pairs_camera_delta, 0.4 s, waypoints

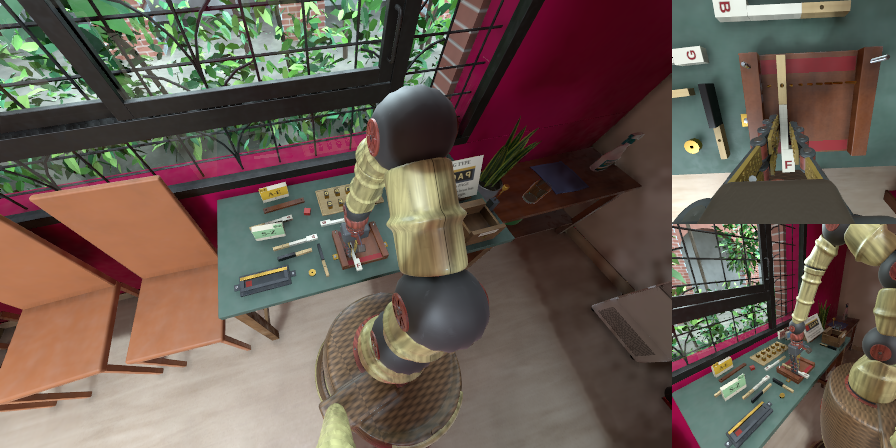R 65 102 956, 0 53 85, 96 -22 14, 17. Base. Camera 905, 0 -54 -84

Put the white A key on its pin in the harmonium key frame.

position x=-3 y=-13 z=-18 rotation rx=-0.1 ry=-0.4 rz=-0.3 grip=+15
